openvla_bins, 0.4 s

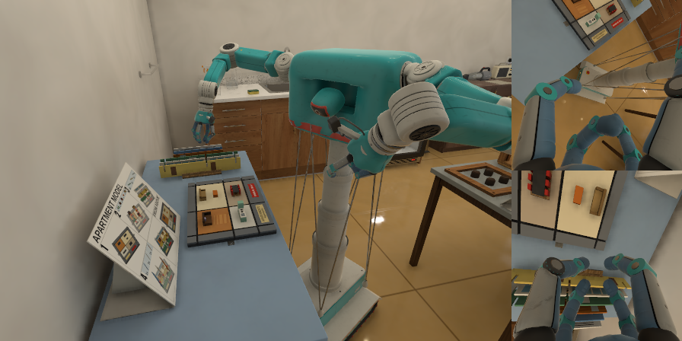R -233 -134 1230, -16 94 31, -95 -24 22, 29, tips 0 -21 123, 21 0 123, 0 21 123, -21 0 123. L 199 -1 615, -21 40 89, -30 -89 33, 72, tips 0 102 102, 33 0 123, 0 17 79, -33 0 123. Base. Camera 681, -2 -89 -46

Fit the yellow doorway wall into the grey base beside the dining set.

103 117 197 140 156 135 59 128 128 128 128 128 128 128 128 128 128 128 128 128 128 128 128 128 128 145 128 128 128 128 128 128 128 128 128 128 128 128 128 128 128
